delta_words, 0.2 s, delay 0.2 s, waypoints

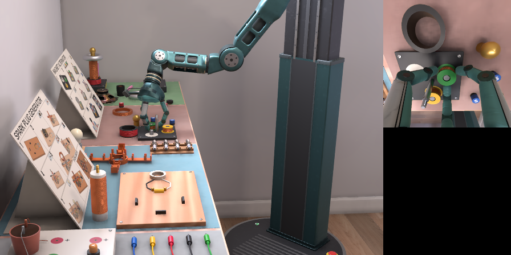R -145 640 1969, 0 100 0, 42 0 91, 42, tips 0 -30 152, 25 14 152, -24 14 152. Base. Camera 1470, 0 31 95, 100 -1 0

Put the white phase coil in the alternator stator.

R up 22 tipaway 0 open 6t500499500i502501500m497502500 B500500500
